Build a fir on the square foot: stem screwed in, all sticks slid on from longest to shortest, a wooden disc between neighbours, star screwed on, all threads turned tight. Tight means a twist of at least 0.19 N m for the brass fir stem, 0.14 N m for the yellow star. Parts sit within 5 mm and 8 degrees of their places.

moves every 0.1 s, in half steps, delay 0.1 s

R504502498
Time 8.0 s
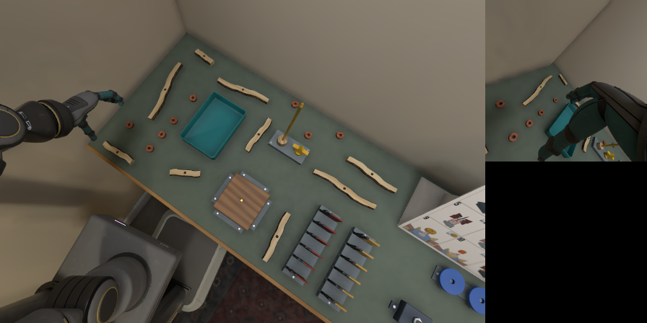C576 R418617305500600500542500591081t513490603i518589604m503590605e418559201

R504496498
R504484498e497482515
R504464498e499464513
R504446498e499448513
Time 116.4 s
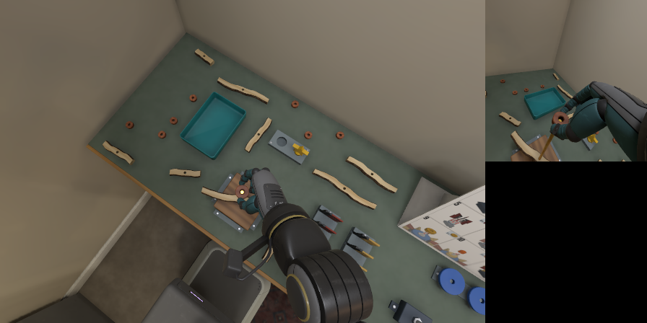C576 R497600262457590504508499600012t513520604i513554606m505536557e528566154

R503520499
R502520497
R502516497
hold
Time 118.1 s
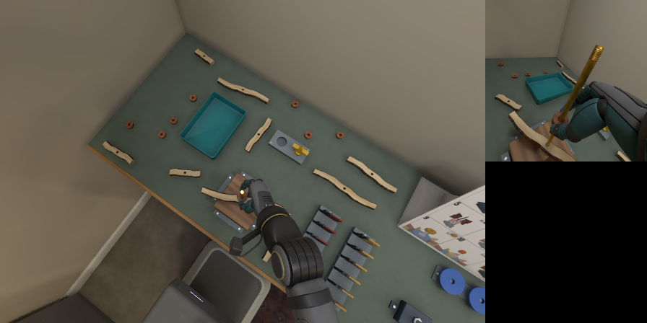C576 R497633263457590504508499600013t513520604i513553606m505536557e532572158

R502606497t500508498i501494498m500501499e500508559
R504584498t500509498i501493498m500501498e495504556
R503560499i501492498e490496548
R503540499t501506499i501495499e490492541
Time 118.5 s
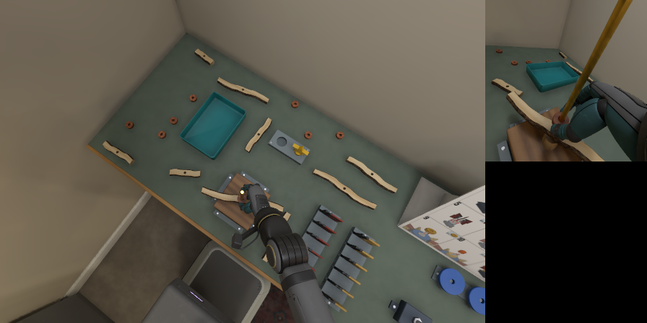C576 R497651263457590504507499600013t513520604i513553605m506537556e534576163

Rt500502500i500498500m500500501
R504512498t500499500i500501500
Rt500499500i500501500
Rt500498500i500502500
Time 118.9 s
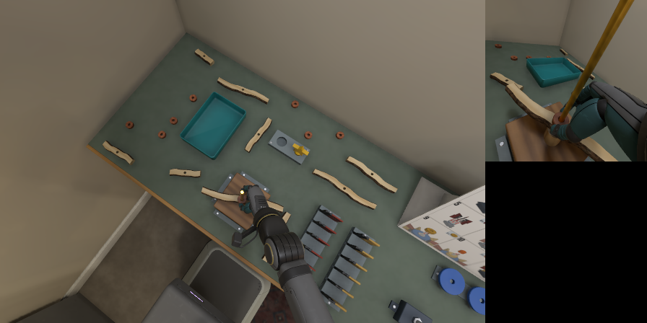C576 R497656263457590504508499600014t512519604i513554606m506537556e535577165

Rt500498500i500503500
Rt501495500i500507500m500499501
Rt501494500i500510500m500499503
Rt500497500m500499503
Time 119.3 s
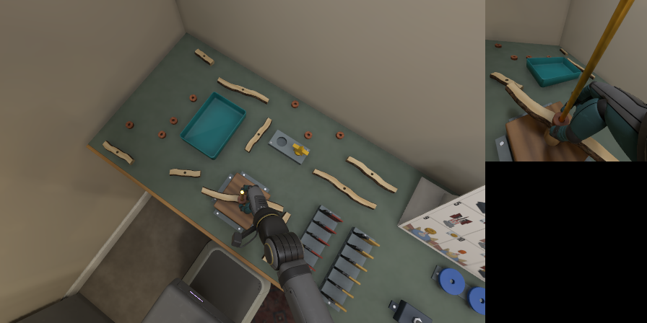C576 R497656263457590504508499600018t512517604i513557606m506537557e535577165

Rm500500504
Ri500501499m500500503
Rm500500503
hold
hold
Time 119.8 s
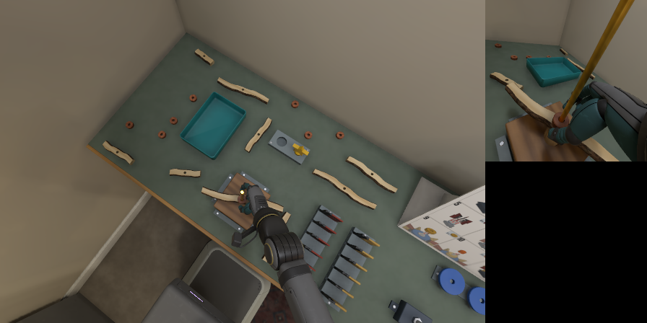C576 R497656263457590504508499600024t513513604i513564605m506536562e535577165

hold
R516486498
R531472496
R562460497500502500500
R591460495500506500500
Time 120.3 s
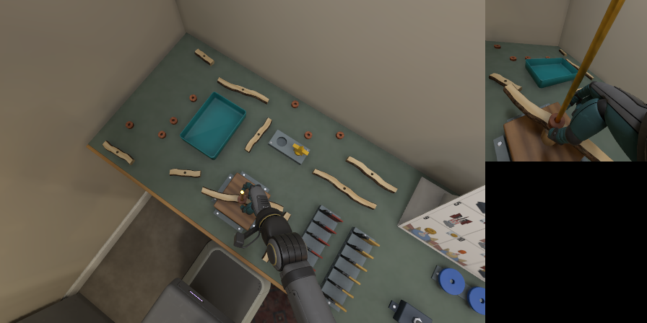C576 R499653263458590504508499600024t513513604i513564605m506536562e535578164

R617474499500514500500
R635492501500524500500
R643506507500532500500
R647516509500536500500
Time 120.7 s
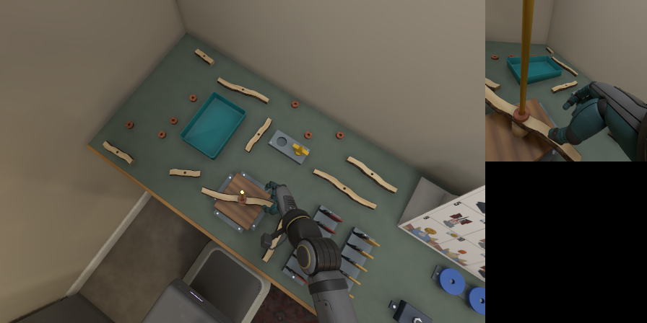C576 R516649263458590507515499599024t513513604i513564605m506536562e537582158

R648518510500538500500e504510517
R648520510500538500500e505514522
R648520510500538500500
R648520510498538499500
